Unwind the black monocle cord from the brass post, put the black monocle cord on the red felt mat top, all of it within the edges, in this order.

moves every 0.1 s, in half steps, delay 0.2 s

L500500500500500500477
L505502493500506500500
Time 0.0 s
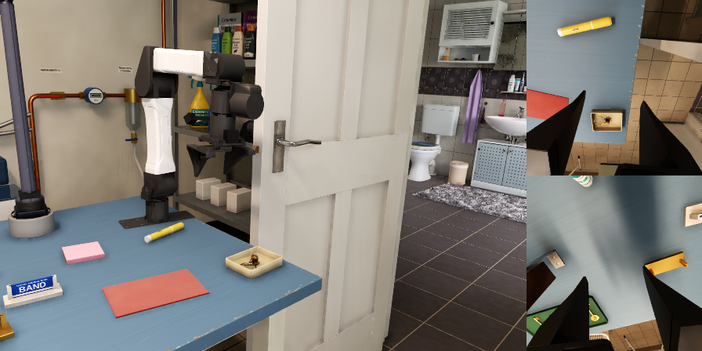C513 R365570389501600500583499555075 L470559498500600500583500555075

L510506485500514500500
L521512466500530500500
L536518445498546499500
L546526427498560499500
L551532419497568501500
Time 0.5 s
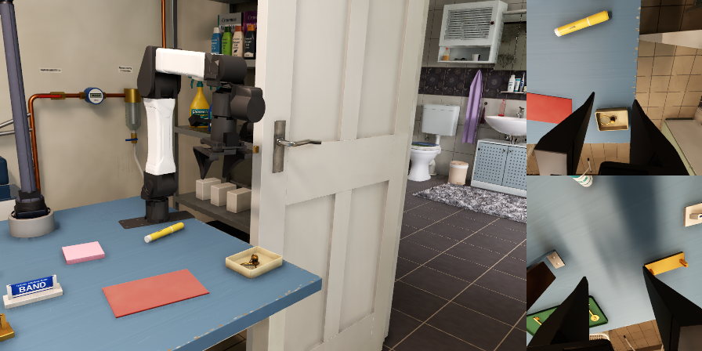C513 R365570389501600500583499555075 L473561492500600500592500540052

L552538414497574501500
L550544413497576501500
L547548414497574501500
L547554414497574501500
L544558421499570502500
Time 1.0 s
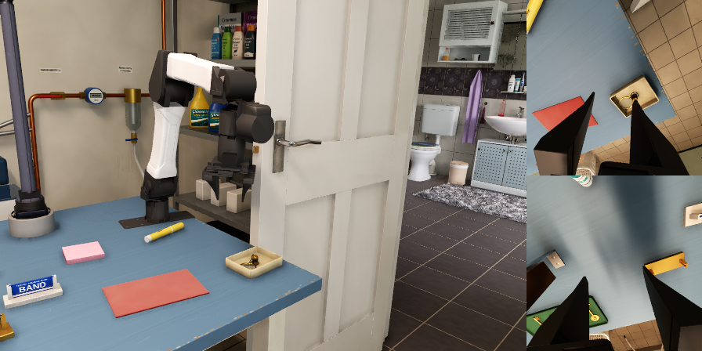C513 R365570389501600500583499555075 L485570473499600498599500483052

L537558436500562500500
L528554449500554500500
L517548461497544501500
L512538472497534501500
L507526483500522500500
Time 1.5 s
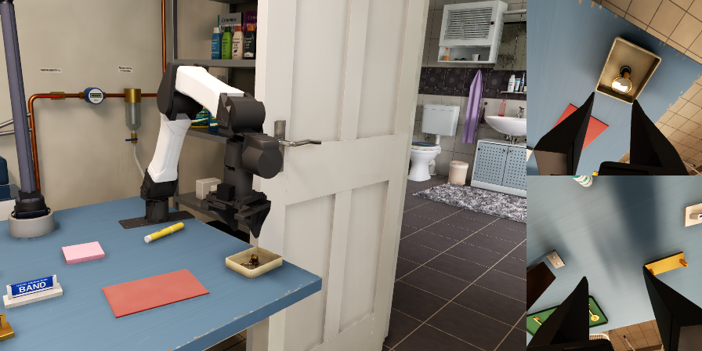C513 R365570389501600500583499555075 L493583458498600498579500439052

L503514492500514500500
L501508496
hold
hold
L501506498500500500497
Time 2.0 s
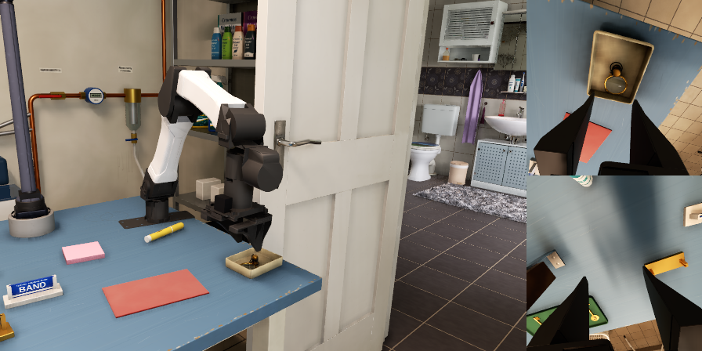C513 R365570389501600500583499555075 L494586456498600498573500431052

L501524498497500498500
L499544497496500495500
L498548499496502495500
L500538500
L503528499
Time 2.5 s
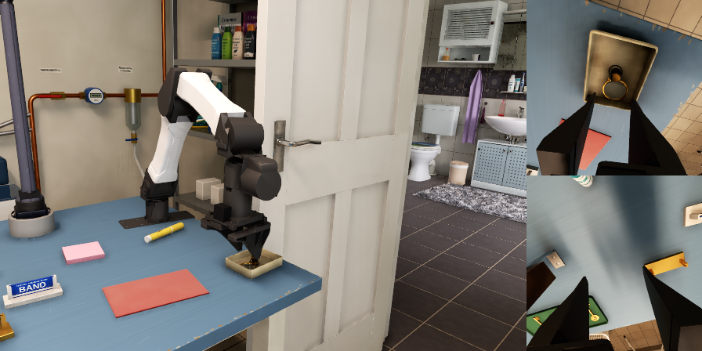C513 R365570389501600500583499555075 L494593456500600496572498431049

L503522499
L501520498
L501516498
L503510499
hold
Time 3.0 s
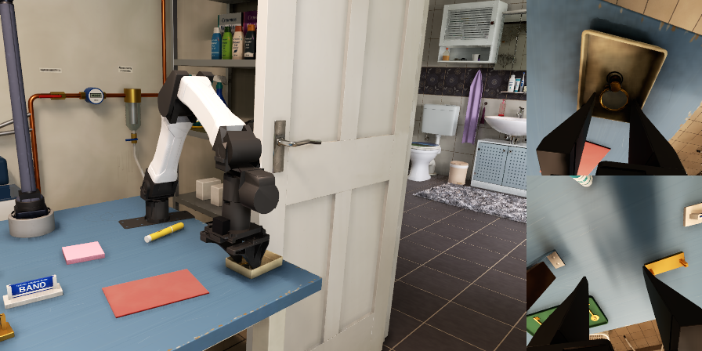C513 R365570389501600500583499555075 L494598456500600495572497431049

L500504500500500500497
hold
L500504500500500500497
hold
L499504502500500500497
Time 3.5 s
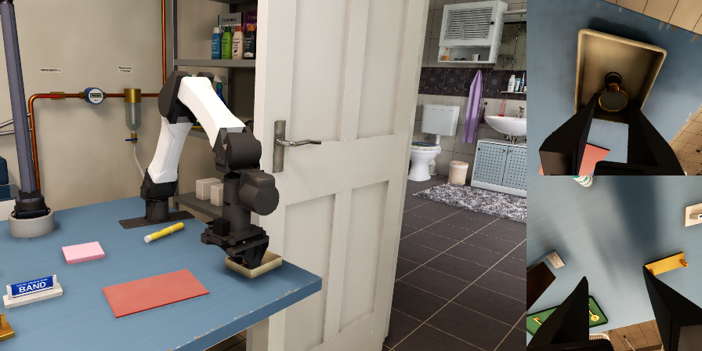C513 R365570389501600500583499555075 L494598456500600495572496431043

hold
L499504502502500501497
hold
L497502501
L497494501
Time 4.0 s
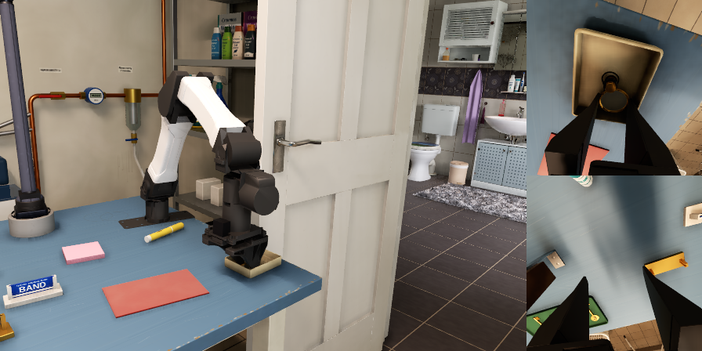C513 R365570389501600500583499555075 L494598456501600495572496431039

L496484502
L496466499500500500500
L498454499
L498462499
hold
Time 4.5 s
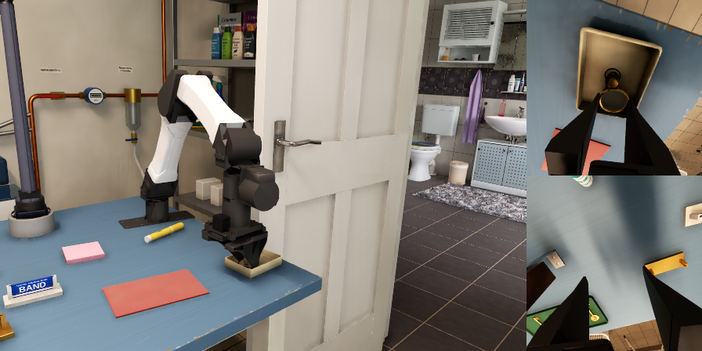C513 R365570389501600500583499555075 L494593456501600495572496431039

hold
L500496500
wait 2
L498494503
L497490508
L499484519
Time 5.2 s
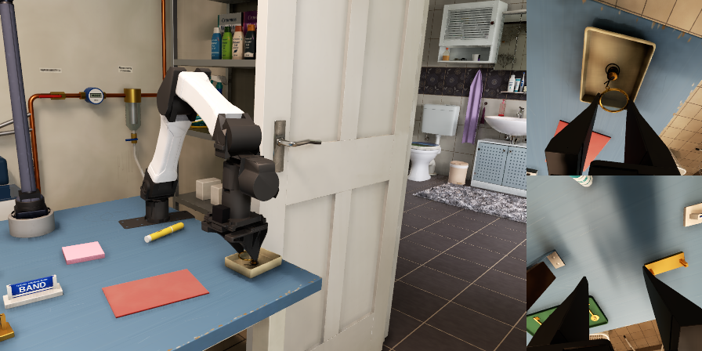C513 R365570389501600500583499555075 L494591456500600495572496431039

L508480527
L526478525
L544478511
L546478479
L533482452
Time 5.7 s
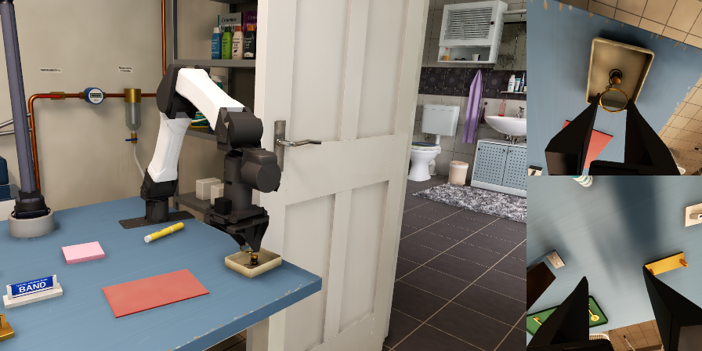C513 R365570389501600500583499555075 L497587460501600495572496431039

L495484443
L456482451
L431482487
L429484529
L457480563
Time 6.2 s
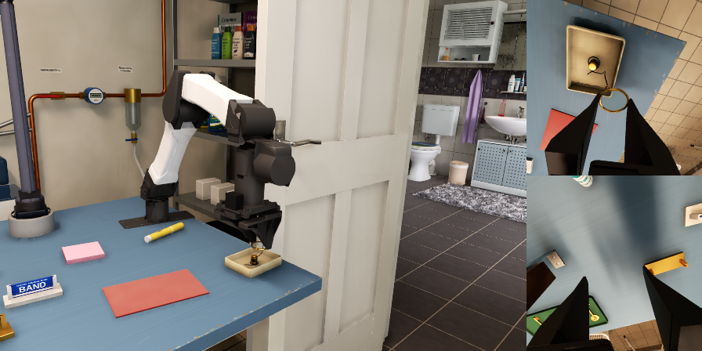C513 R365570389501600500583499555075 L497582450501600495572496431039

L498480577
L545480558499500497500
L573480524496500495500
L574478478
L555478445495500497500
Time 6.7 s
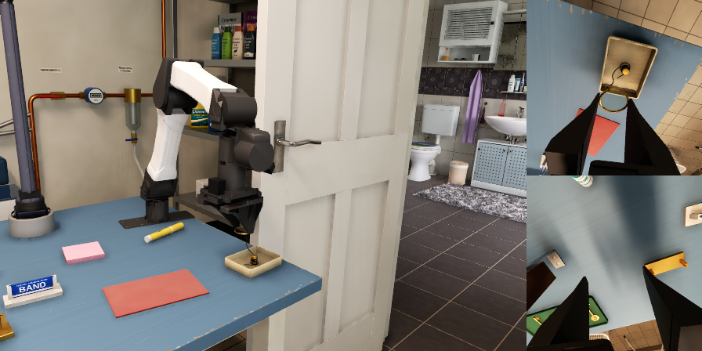C513 R365570389501600500583499555075 L495578463501600495572496431039

L509478431497500498500
L465478435497500498500
L429480468497500498500
L421480509498500496500
L442478550496500495500
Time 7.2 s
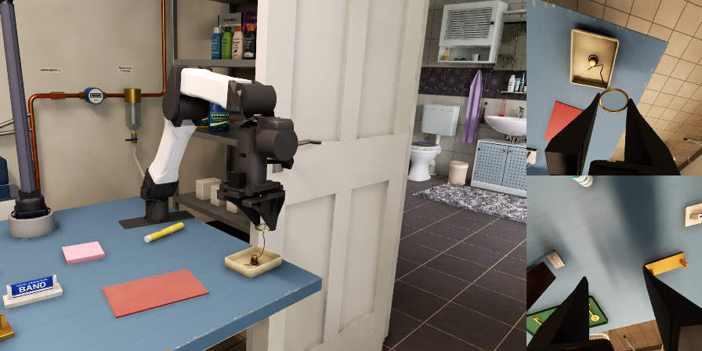C513 R365570389501600500583499555075 L499572450504599491572490431039

L479480573496500495500
L527482570497500493500
L565482547497500493500
L578480500496500492500
L567478459495500494500
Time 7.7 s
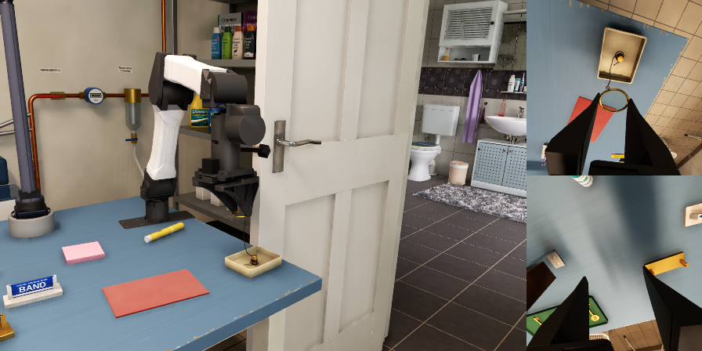C513 R365570389501600500583499555075 L493568462507599489572487431039

L528480432496500495500
L487478423497500498500
L444480447496500499500
L421482487496500499500
L426482537495500497500
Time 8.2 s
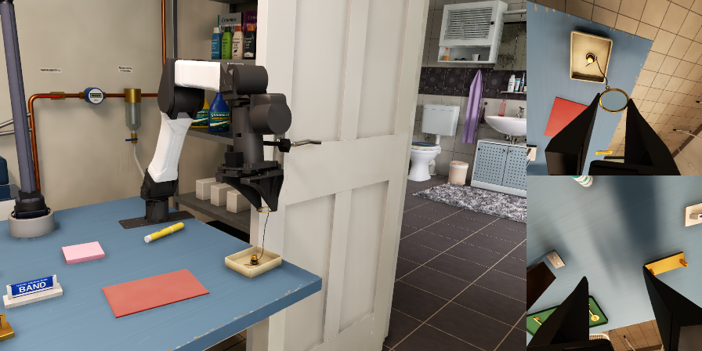C513 R365570389501600500583499555075 L501563450512598484571480432039

L455480569496500495500
L507478578497498491500
L549478563500498490500
L576476523497500491500
L577476483496500492500
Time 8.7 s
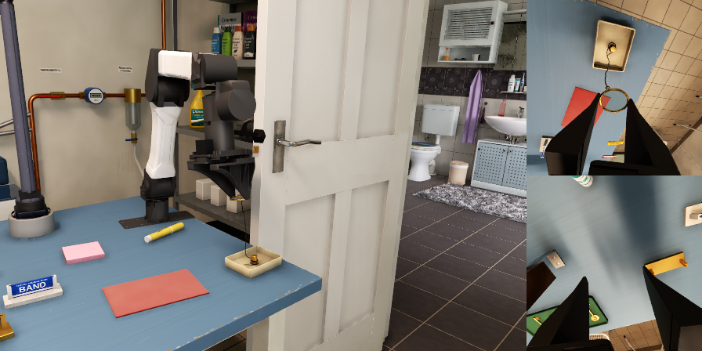C513 R365570389501600500583499555075 L491558461515597482571477433039

L547478445496500495500
L508480425494502498500
L461478437493502500500
L428476467493500500500
L422478514496500499500
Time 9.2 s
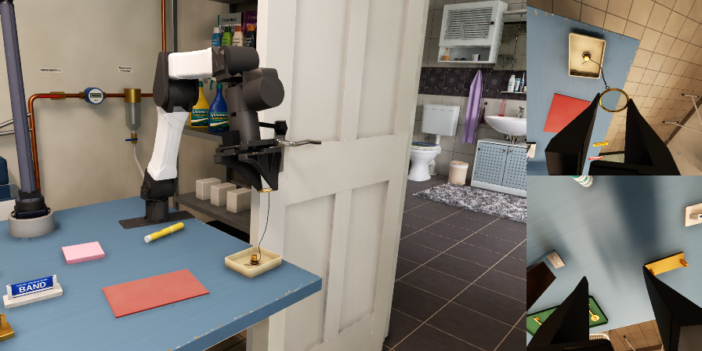C513 R365570389501600500583499555075 L502553452519595477569470434039

L438476555495500497500
L483476574498498492500
L526478571500498490500
L566478538499498487500
L582476498498500489500
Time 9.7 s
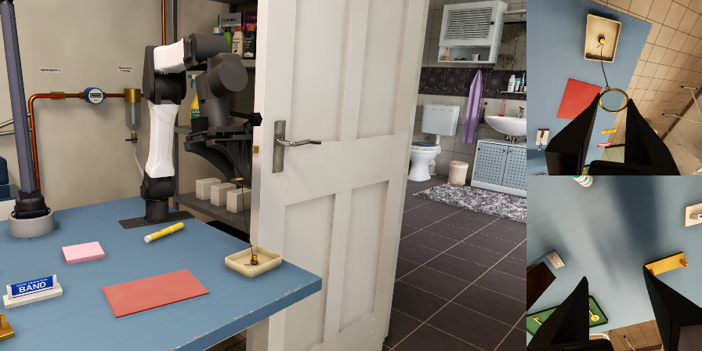C513 R365570389501600500583499555075 L490548460521594475568467435039

L568474454494500491500
L536476430492500497500
L484476431493502500500
L442474450492502502500
L420476493492500502500
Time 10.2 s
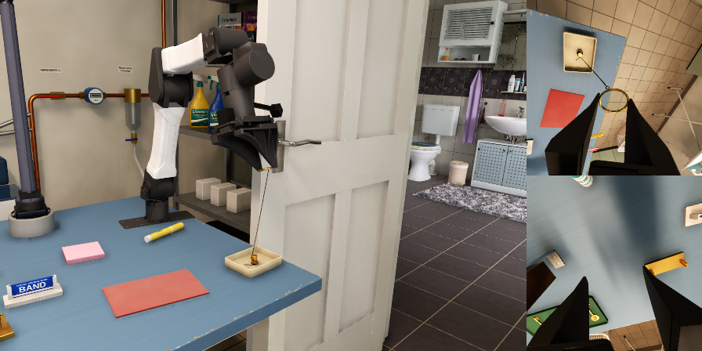C513 R365570389501600500583499555075 L503542454527592470566460437039

L426476534492500497500
L461476563496500492500
L507476575501498488500
L549476556502496487500
L576474523500498486500
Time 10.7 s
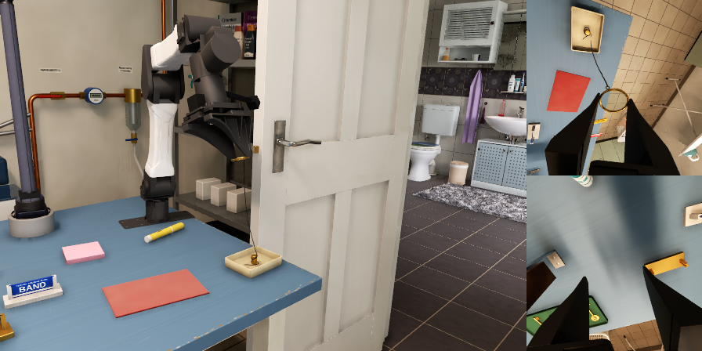C513 R365570389501600500583499555075 L489536458528590466565456438039

L574472478497500491500
L551472440493500495500
L506474429491502499500
L462474439489502502500
L438474477489502502500
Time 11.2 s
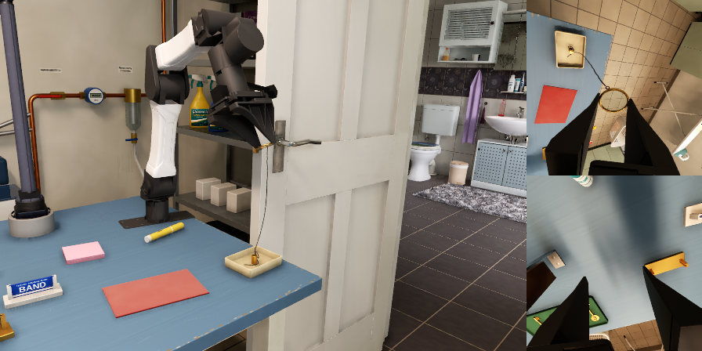C513 R365570389501600500583499555075 L503530455536586464562449440039

L440474517491500499500
L465472544496500492500
L498472549498498489500
L521470534498498489500
L528470512495498489500
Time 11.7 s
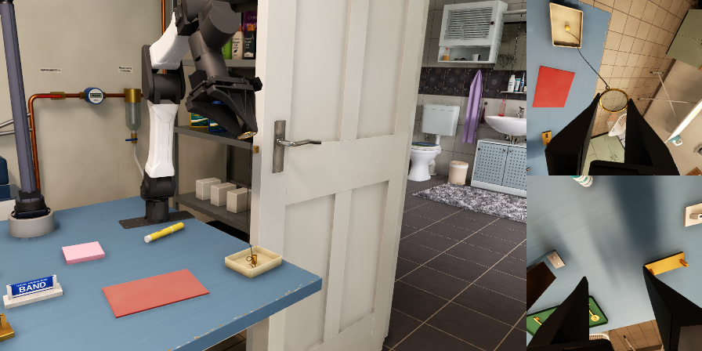C513 R365570389501600500583499555075 L492524455536583458561445443039

L522472496494498491500
L514476490495500494500
L508482491
L503488495
L501496498501500498500
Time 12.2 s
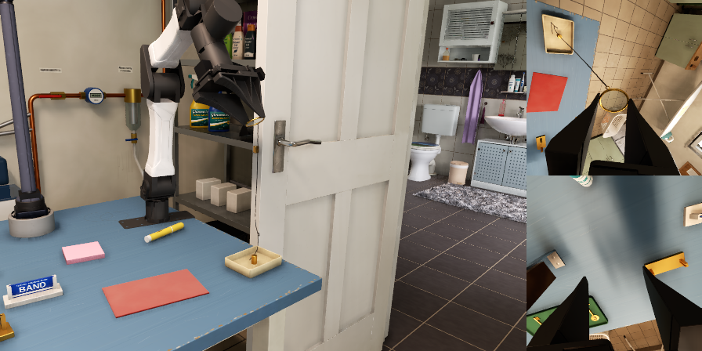C513 R365570389501600500583499555075 L496518457542579455558439446039

hold
hold
hold
hold
hold
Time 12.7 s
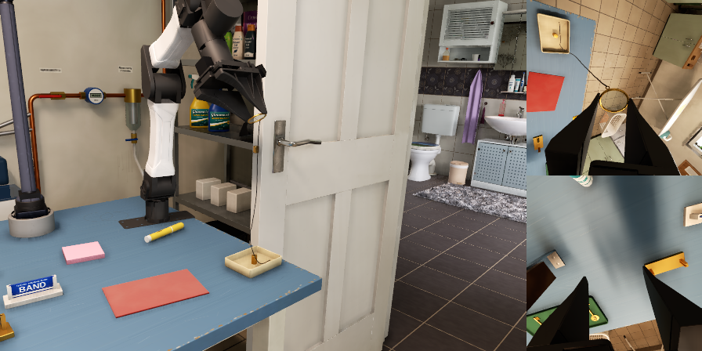C513 R365570389501600500583499555075 L496517456542579455557438446039

hold
hold
hold
hold
hold
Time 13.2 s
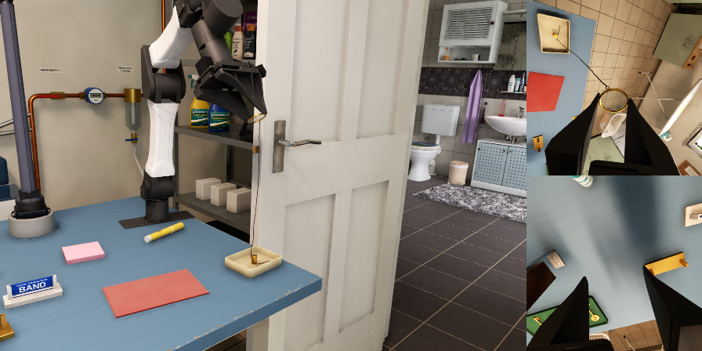C513 R365570389501600500583499555075 L496517456542579455557438446039

hold
hold
hold
hold
hold
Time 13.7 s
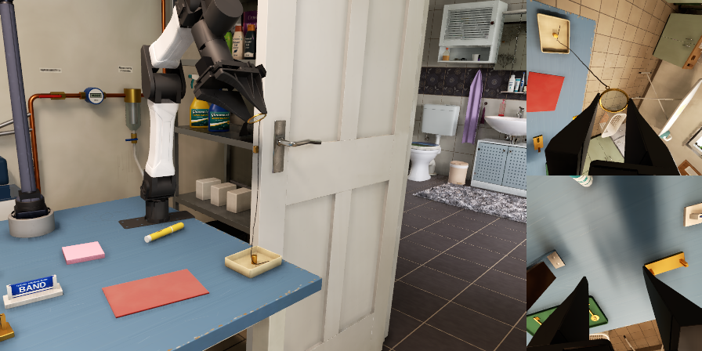C513 R365570389501600500583499555075 L496517456542579455557438446039

hold
hold
hold
hold
hold
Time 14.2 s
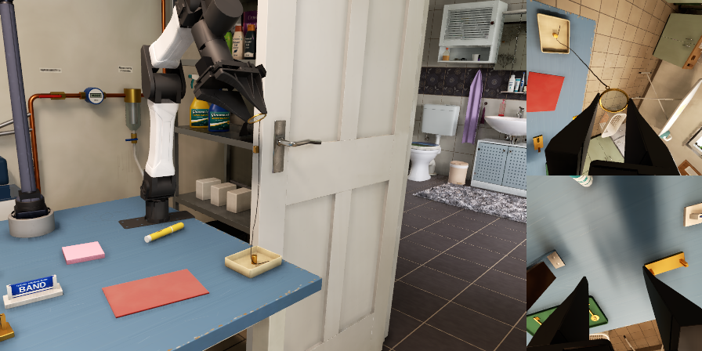C513 R365570389501600500583499555075 L496517456542579455557438446039

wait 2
L502498501
L502488501496500495500
L501474503493500493500
L501454503491500489500
L498440499489500488500
L486438493487502491500
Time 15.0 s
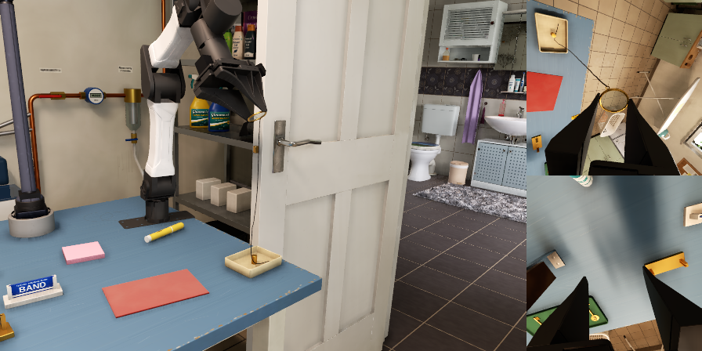C513 R365570389501600500583499555075 L496515457544577453556436447039

L466444482486504495500
L443458470482506502500
L425474458478506507500
L415486451477508509500
L409488445473510511500
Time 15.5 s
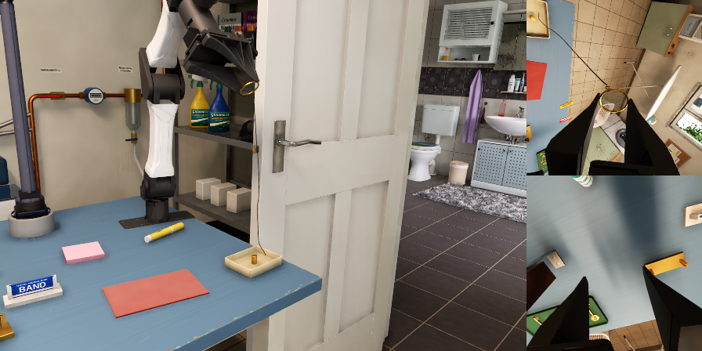C513 R365570389501600500583499555075 L489502452545568442551427455039

L409490445474510513500
L411494446475510515500
L412502444481510516500
L415512444488510521500
L429530451500508522500
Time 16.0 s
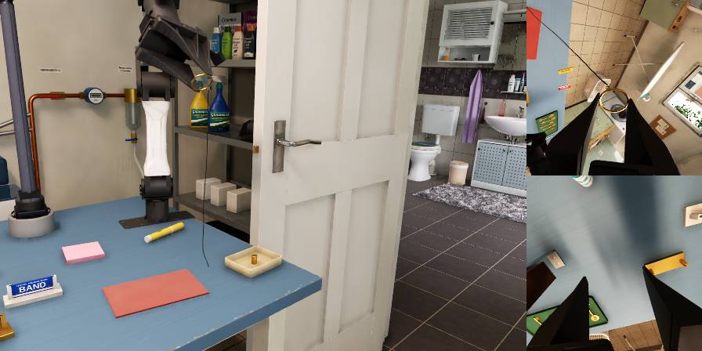C513 R365570389501600500583499555075 L467500440533560427556425464039

L447550461507506517500
L465576476517504514500
L483594486522502510500
L497606491526500511500
L500610493528500509500
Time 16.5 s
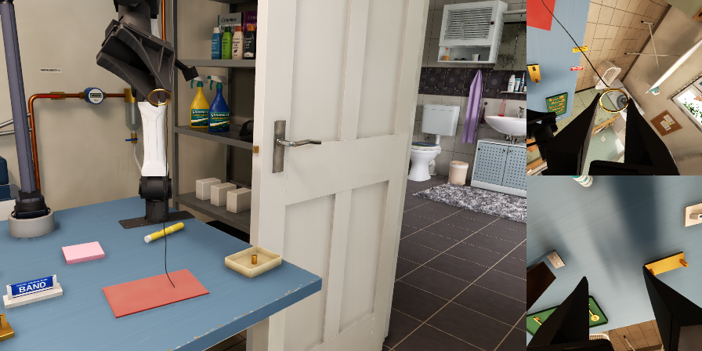C513 R365570389501600500583499555075 L454512431520567428564436458039

L500612493528500509500
L501614491528500509500
L500616493528500509500
L501616496528498509500
L498616496528498509500
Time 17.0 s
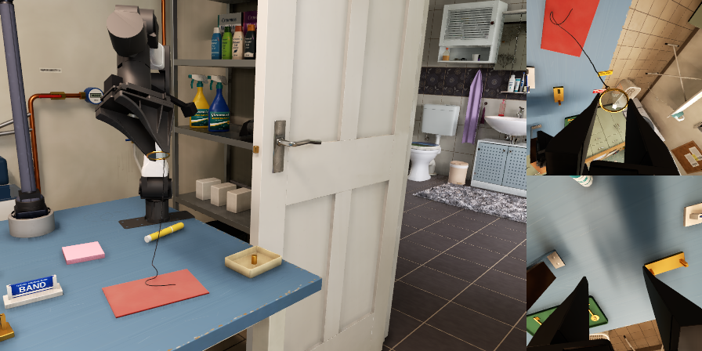C513 R365570389501600500583499555075 L454538429515583446568452445039

L493616495528500509500
L489614498528500509500
L485618497529500510500
L478616497529498510500
L470616494529498510500
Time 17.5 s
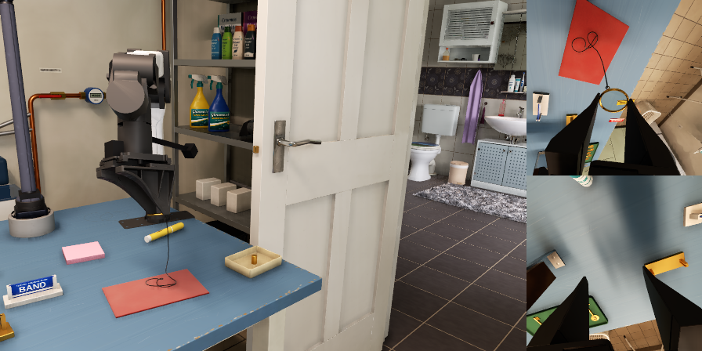C513 R365570389501600500583499555075 L453565428509594466570470436039

L466608493528500509500
L465598495524500507500
L467582495521500505500
L470568494518500502500
L477546494512500504500
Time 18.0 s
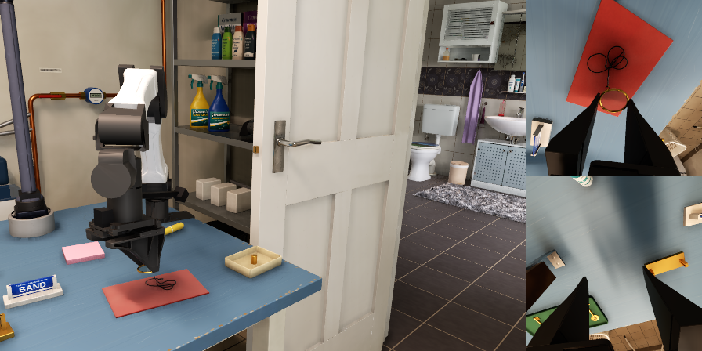C513 R365570389501600500583499555075 L446590427502599488572490431039

L485530497508498503500
L491516499504498501500
L496506502
hold
hold
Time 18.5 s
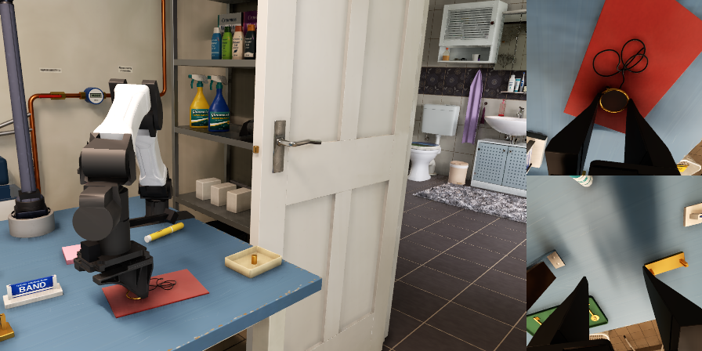C513 R365570389501600500583499555075 L442598426501600495572495431039

L496504502502500501510
hold
hold
hold
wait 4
L495496504
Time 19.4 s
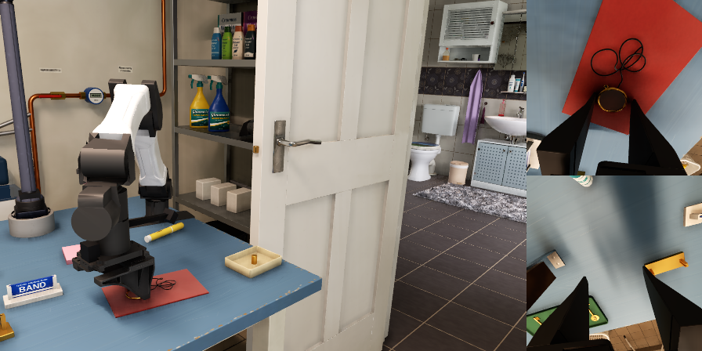C513 R365570389501600500583499555075 L443598426502600494572495431049

L497482505
L497460508
L496436512
L496418524499500502526
L494414537
L493420546
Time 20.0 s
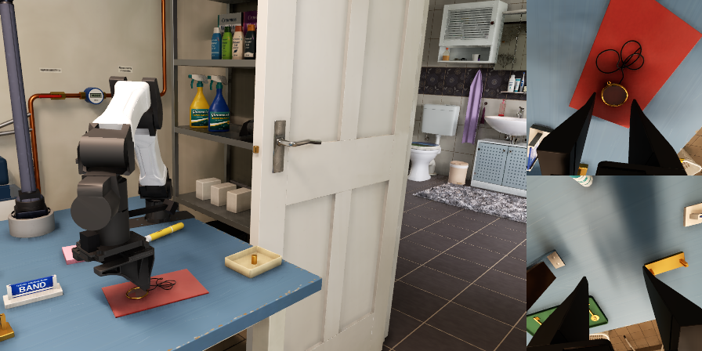C513 R365570389501600500583499555075 L442589428501600495572496431049

L492438543
L493458534
hold
L497492508
hold
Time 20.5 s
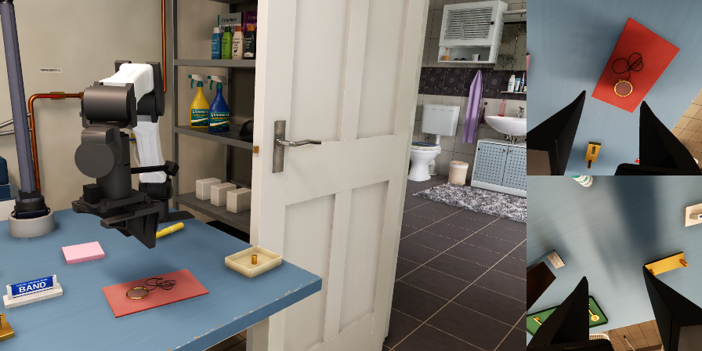C513 R365570389501600500583499555075 L442575436501600495572496431075

hold
hold
hold
hold
hold
